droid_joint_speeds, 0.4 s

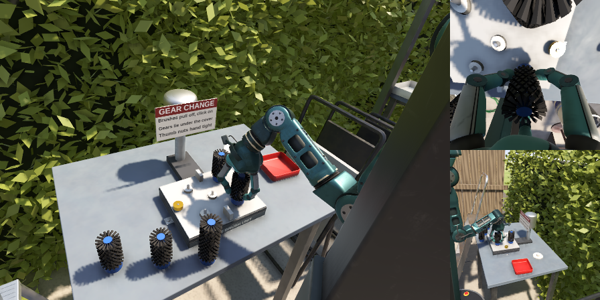R joints -61 -1 118 32 -92 133, 184 309 92, 0 0 -100, 45 -90 0, 42, tips 0 -30 152, 24 14 152, -25 14 152. Torso joints 761. Base. Camera -390 206 624, 79 22 -57, 33 -94 10

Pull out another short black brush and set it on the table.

[-0.01, 0.08, 0.16, 0.01, -0.20, 0.13, 0.82, 0.000, 0.000, 0.000, 0.000, 0.000, 0.000, 0.000, 0.000, 0.000, 0.000, 0.000, 0.000, 0.000]
